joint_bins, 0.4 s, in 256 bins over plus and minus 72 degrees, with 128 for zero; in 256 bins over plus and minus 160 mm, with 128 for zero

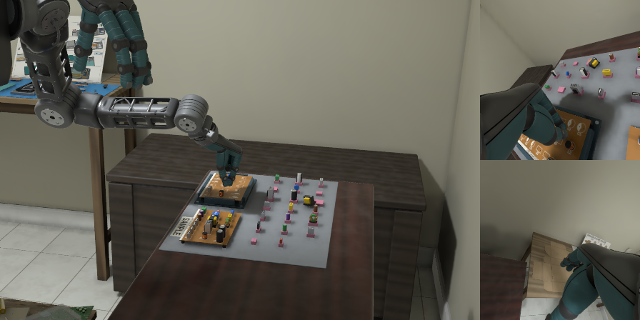R joints 97 24 -70 82 -118 93 -127, 632 -71 506, 0 0 -100, 100 0 0, 96, tips 15 -12 123, 21 106 124, 4 106 125, -13 107 122. L joints -31 21 36 113 2 -75 59, 265 622 51, 0 0 -100, -21 -98 0, 0, tips 14 -41 124, 17 -52 126, 6 -44 68, -10 -41 60. Torso joints 443. Base. Camera 1262 -611 682, -58 74 -34, 78 62 2

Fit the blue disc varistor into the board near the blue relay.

128 128 128 128 128 128 128 255 128 128 128 128 128 128 128 128 128 128 128 128 169 144 122 84 115 112 149 0 128 136 128 128 120 129 128 128 131 128 129 131 128 128 128 128
